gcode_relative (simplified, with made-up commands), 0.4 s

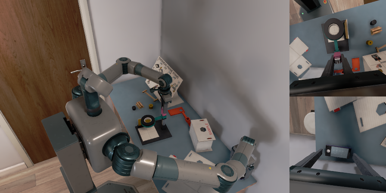R 746 -417 41, 10 -2 -99, 21 98 0, 128. L 567 125 202, 1 0 -100, 26 96 0, 26. Base. Camera -147 -739 1317, 41 63 -66, 83 -56 -2

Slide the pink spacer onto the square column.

T2 G91 G1 X0.0 Y0.0 Z0.0 A0.0 B0.0 C0.0 S20.5
